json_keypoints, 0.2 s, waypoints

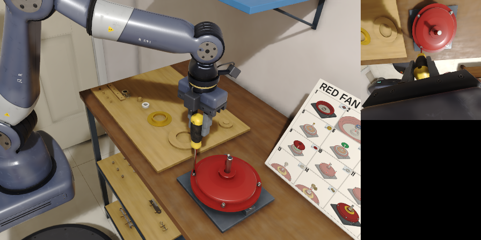R 449 -276 217, 0 0 -100, 20 -98 0, 31. Base. Camera 52 -738 715, 46 63 -62, 82 -57 3
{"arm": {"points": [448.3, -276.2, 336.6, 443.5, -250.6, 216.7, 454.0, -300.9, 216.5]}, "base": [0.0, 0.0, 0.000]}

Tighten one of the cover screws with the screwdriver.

{"arm": {"points": [448.1, -279.8, 333.8, 455.2, -258.8, 214.0, 441.7, -298.4, 213.6]}, "base": [-0.3, -0.3, 0.000]}
